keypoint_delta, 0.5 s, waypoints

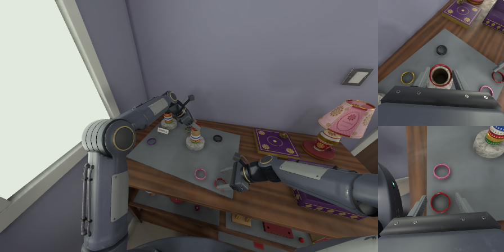R 151 548 302, -59 77 25, 38 0 92, 72. L 40 435 565, 62 76 18, 27 1 -96, 57. Base. Camera 598, 0 62 79, 100 0 0

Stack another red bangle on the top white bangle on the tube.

R500500500499499501501500500 L500508500498501510503501490 B500500500
